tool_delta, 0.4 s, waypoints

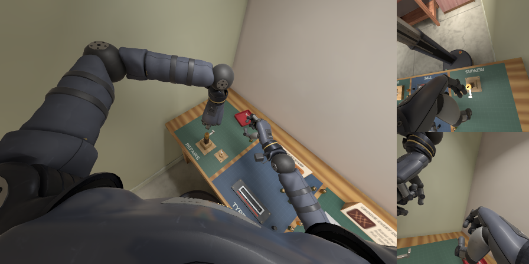R 216 514 338, -45 63 64, 14 -65 75, 11, tips 17 28 107, 18 66 108, 6 43 74, -10 40 66, -22 39 60. L 56 476 356, 21 85 49, 37 -53 77, 33, tips 15 -23 124, 24 -71 125, 6 -71 125, -10 -40 66, -21 -39 60. Base. Head 12 60. Camera 734, 0 86 50, 100 0 0

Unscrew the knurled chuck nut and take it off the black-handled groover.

R482432543530509560499t500500500i500499500m500500500r500500499l500500500 L500472506547492526501t500500500i500501500m500500500r500500500l500500500 B500500500
